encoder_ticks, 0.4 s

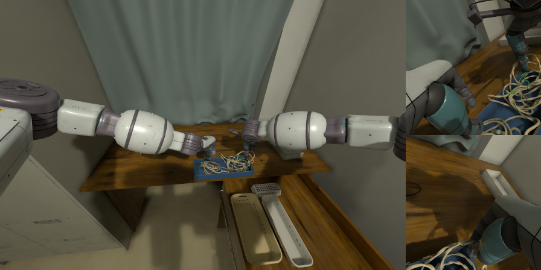R joints 110 44 -115 96 -126 71 -78, 784 -272 176, -5 3 -100, 79 -61 -6, 0, tips 22 55 152, 24 73 154, 9 55 81. L joints 115 30 -121 107 28 -40 99, 729 -51 217, 14 -22 -96, -92 33 -21, 13, tips 22 -35 153, 23 -81 155, 9 -55 93. Torso joints 521. Base. Head 0 36. Camera 173 -1 751, 81 0 -58, 0 -100 0
3300,2544,741,3135,618,2861,1163,0,22,55,152,24,73,154,9,55,81,3356,2390,666,3270,2369,1596,3179,13,22,-35,153,23,-81,155,9,-55,93,521,0,0,2048,2049,2453

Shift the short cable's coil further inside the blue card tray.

3300,2552,754,3108,688,2822,1067,0,22,58,151,25,71,153,9,55,81,3307,2351,719,3214,2426,1589,3253,9,22,-38,152,23,-76,154,9,-54,91,521,0,0,2048,2049,2452
